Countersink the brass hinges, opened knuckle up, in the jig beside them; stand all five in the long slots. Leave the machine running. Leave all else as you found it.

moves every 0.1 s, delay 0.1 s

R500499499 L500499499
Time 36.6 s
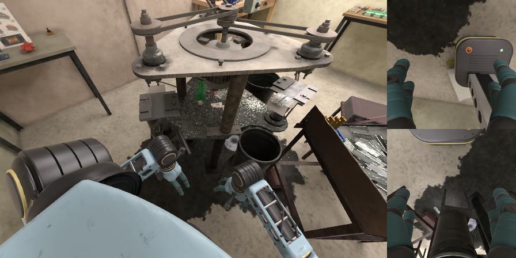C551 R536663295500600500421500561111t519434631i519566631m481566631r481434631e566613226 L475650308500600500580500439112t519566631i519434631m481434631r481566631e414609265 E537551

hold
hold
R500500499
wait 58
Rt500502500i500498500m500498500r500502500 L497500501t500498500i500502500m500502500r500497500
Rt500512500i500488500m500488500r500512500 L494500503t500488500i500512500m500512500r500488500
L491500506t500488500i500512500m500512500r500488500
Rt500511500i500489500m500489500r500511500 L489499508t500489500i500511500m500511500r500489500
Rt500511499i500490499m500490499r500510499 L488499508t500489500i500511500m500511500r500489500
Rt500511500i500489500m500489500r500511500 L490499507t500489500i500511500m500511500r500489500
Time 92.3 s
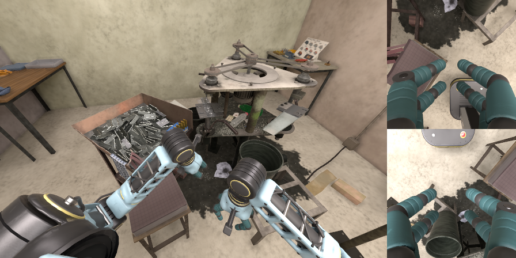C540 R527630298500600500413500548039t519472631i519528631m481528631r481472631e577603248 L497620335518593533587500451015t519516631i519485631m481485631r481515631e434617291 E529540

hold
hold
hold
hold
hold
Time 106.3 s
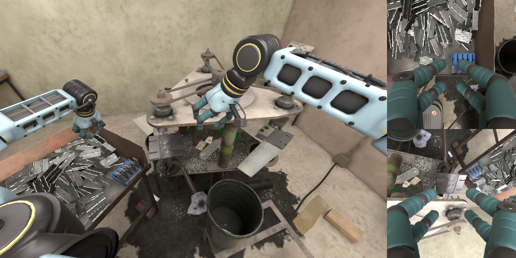C540 R507568342466589529411479459039t519472631i519528631m481528631r481472631e573534267 L389606373464591521551500586015t519516631i519484631m481484631r481516631e384555288 E529540

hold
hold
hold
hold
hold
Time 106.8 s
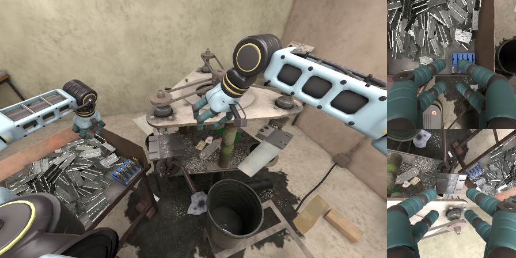C540 R507568342466589529411479459039t519472631i519528631m481528631r481472631e573534267 L389606373464591521551500586015t519516631i519484631m481484631r481516631e384555288 E529540

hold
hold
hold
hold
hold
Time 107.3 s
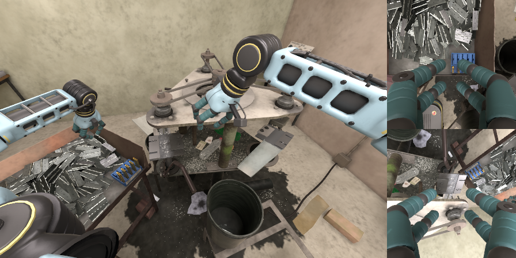C540 R507568342466589529411479459039t519472631i519528631m481528631r481472631e573534267 L389606373464591521551500586015t519516631i519484631m481484631r481516631e384555288 E529540

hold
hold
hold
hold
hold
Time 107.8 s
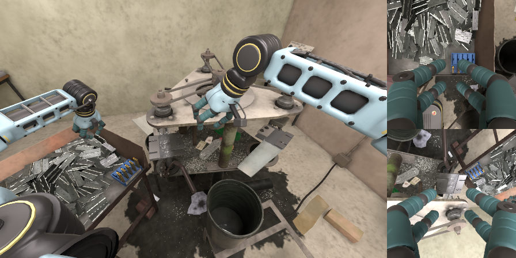C540 R507568342466589529411479459039t519472631i519528631m481528631r481472631e573534267 L389606373464591521551500586015t519516631i519484631m481484631r481516631e384555288 E529540

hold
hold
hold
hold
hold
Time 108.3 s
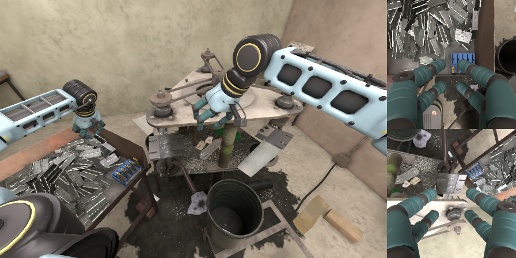C540 R507568342466589529411479459039t519472631i519528631m481528631r481472631e573534267 L389606373464591521551500586015t519516631i519484631m481484631r481516631e384555288 E529540

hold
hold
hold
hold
R501503498e498504501 L500502498e501504501
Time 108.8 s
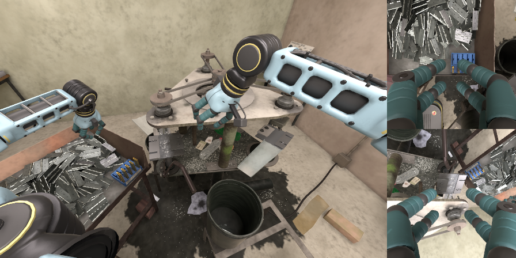C540 R507568342466589529411479459039t519472631i519528631m481528631r481472631e573534267 L389606373464591521551500586015t519516631i519484631m481484631r481516631e384555288 E529540

R501508498e498509501 L500507498e501509501
R501514498e498515501 L500513498e501515501
R500519498e498521501 L501519499e501520502
R500524498e498525501 L501525499e501524502
R500530498e499529501 L501530499e501527502
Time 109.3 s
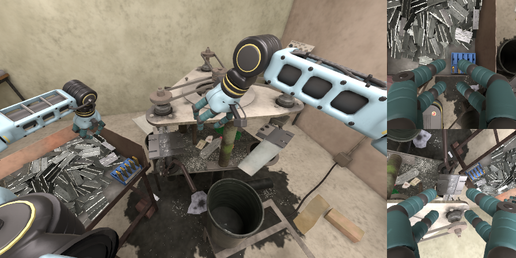C540 R508569342466589529411479459039t519472631i519528631m481528631r481472631e573536267 L389606373464591521551500586015t519516631i519484631m481484631r481516631e384556288 E529540

R501533498e500531501 L500533498e501528501
R501532498e499531501 L500531498e500528501
R501531498e499531501 L500530498e500529501
R500528498e498529501 L501527498e501529501
R500527498e498528501 L501527499e501528502
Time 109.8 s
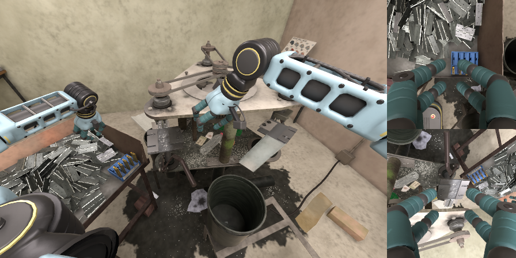C540 R508570342466589529411479459039t519472631i519528631m481528631r481472631e574536267 L389608373464591521551500586015t519516631i519484631m481484631r481516631e384556288 E529540

R500526498e498527501 L501526499e501527502
R501526498e498527501 L500525499e501527502
R501525499e498527501 L500524498e500527501
R501525499e498526501 L500524498e500526501
R500523498e498525501 L501523498e500525501
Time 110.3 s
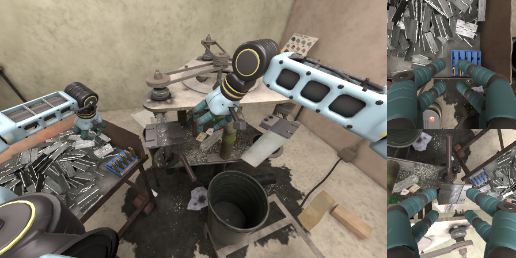C540 R507570342466589529411479459039t519472631i519528631m481528631r481472631e574535267 L389608373464591521551500586015t519516631i519484631m481484631r481516631e384555288 E529540

R500524498e498525501 L501524499e501524502
R500523498e498525500 L501523499e501524502
R501525498e498527501 L500525499e501526502
R501526498e498527500 L500525498e500527501
R501527498e498529501 L500527499e500529501
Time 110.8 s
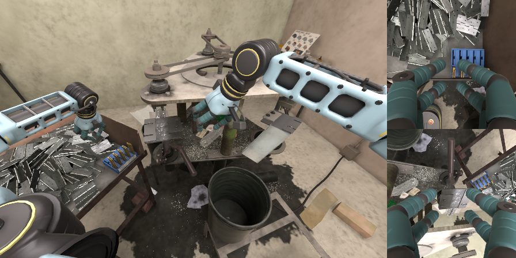C540 R507570342466589529411479459039t519472631i519528631m481528631r481472631e574536267 L389608373464591521551500586015t519516631i519484631m481484631r481516631e384556288 E529540

R500528498e498529501 L500528498e500529501
R500527499e498528501 L500527499e501528501
R500526499e498527501 L501525499e500526501
R501526499e498526501 L501524499e501526501
R501526498e498527501 L501525498e500526501
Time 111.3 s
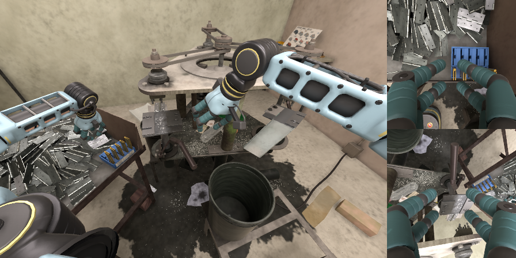C540 R507570342466589529411479459039t519472631i519528631m481528631r481472631e574535267 L388608373464591521551500586015t519516631i519484631m481484631r481516631e384555288 E529540

R501527498e498528500 L500526498e500528501
R500528498e498529501 L500528499e500529501
R500527498e498528501 L500527499e501529501
R500526498e498528501 L500526499e501528502
R501525498e498528501 L501525499e500528501
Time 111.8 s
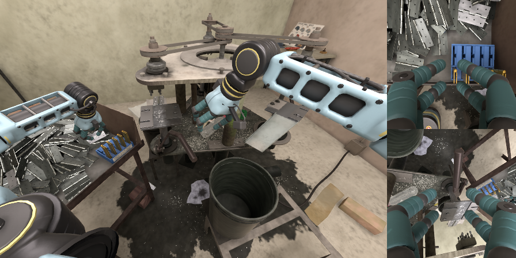C540 R507570342466589529411479459039t519472631i519528631m481528631r481472631e574535267 L389608373464591521551500586015t519516631i519484631m481484631r481516631e384555288 E529540

R501523499e497527500 L501523499e500528501
R501520499e497524500 L501519499e500527501
R500515499e497518500 L500514499e500520501
Re497511501 L500508498e500512501
hold
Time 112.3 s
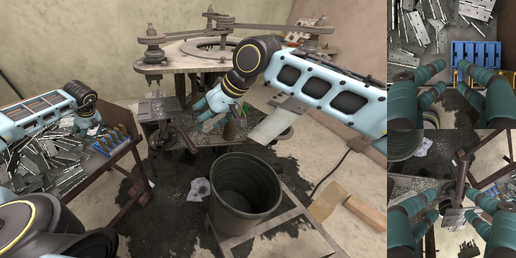C540 R507569342466589529411479459039t519472631i519528631m481528631r481472631e573534267 L389606373464591521551500586015t519516631i519484631m481484631r481516631e384555288 E529540

hold
hold
hold
hold
hold
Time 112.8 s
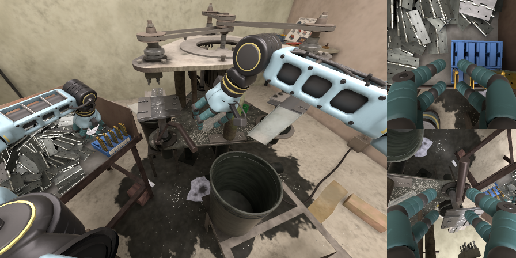C540 R507568342466589529411479459039t519472631i519528631m481528631r481472631e573534267 L389606373464591521551500586015t519516631i519484631m481484631r481516631e384554288 E529540

hold
hold
hold
hold
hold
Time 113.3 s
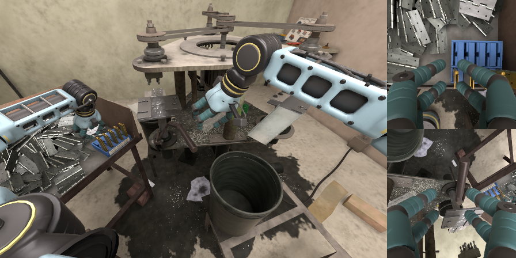C540 R507568342466589529411479459039t519472631i519528631m481528631r481472631e573534267 L389606373464591521551500586015t519516631i519484631m481484631r481516631e384554288 E529540

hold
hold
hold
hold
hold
